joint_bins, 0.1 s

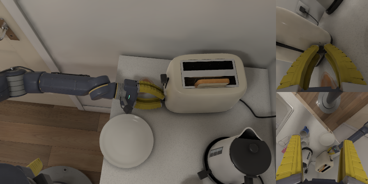R joints 117 34 -67 124 -98 135 -129, 339 -137 430, 0 0 -100, 0 100 0, 110. L joints 39 22 -48 90 -158 29 -47, 755 5 38, 75 -62 -23, -53 -35 -77, 14. Camera 492 -231 988, 20 30 -93, 83 -56 -1

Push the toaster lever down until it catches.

128 128 128 128 128 128 128 255 125 130 131 133 129 130 130 30
